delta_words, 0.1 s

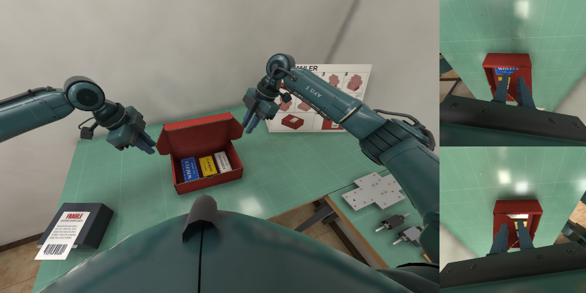R 96 375 419, -33 94 -11, 48 6 -88, 20. L -215 374 326, 33 94 10, -9 -7 99, 18. Base. Head -5 49. Camera 549, 0 75 66, 100 0 0

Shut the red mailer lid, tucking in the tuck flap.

R left 8 up 5 away 10 tipaway 3 ccw 7 tipleft 1 open 38 L right 2 up 4 away 13 tipaway 2 cw 7 tipleft 1 open 40 B500500500 E500500
